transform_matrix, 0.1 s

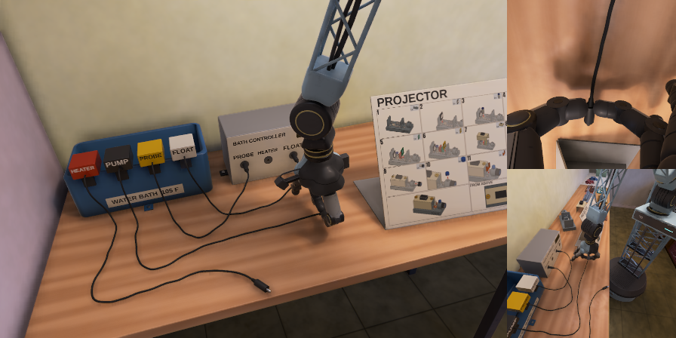R 597 -125 34, -7 -10 -99, 69 -72 3, 6, tips 0 -17 157, 30 107 170, 0 12 159, -30 100 174. Camera 403 504 617, 42 -71 -56, -88 -47 -7
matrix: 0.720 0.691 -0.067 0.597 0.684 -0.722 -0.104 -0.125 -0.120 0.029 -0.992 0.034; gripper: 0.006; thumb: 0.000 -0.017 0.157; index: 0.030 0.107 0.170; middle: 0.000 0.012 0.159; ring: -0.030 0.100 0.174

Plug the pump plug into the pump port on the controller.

matrix: 0.549 0.834 -0.041 0.601 0.827 -0.550 -0.115 -0.143 -0.119 0.029 -0.993 0.054; gripper: 0.000; thumb: 0.000 -0.003 0.149; index: 0.030 0.099 0.175; middle: 0.000 -0.010 0.145; ring: -0.030 0.098 0.175
